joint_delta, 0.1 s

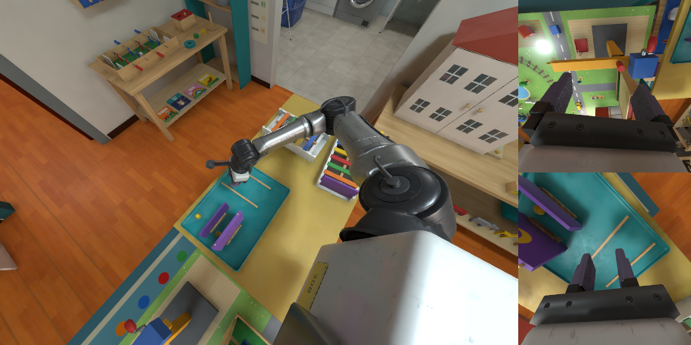R joints 43 57 -68 120 -124 66 11, 428 -226 160, 22 26 -94, 75 -66 0, 35. L joints 12 78 -10 134 -99 95 29, 349 383 329, 8 -5 -100, -28 -96 2, 94. Torso joints 427. Base. Head -57 64. Camera 194 -51 794, 24 -36 -90, -84 -55 0

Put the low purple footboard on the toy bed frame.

R521462486496520519433500 L500500500500500499500500 B500500500 E501500
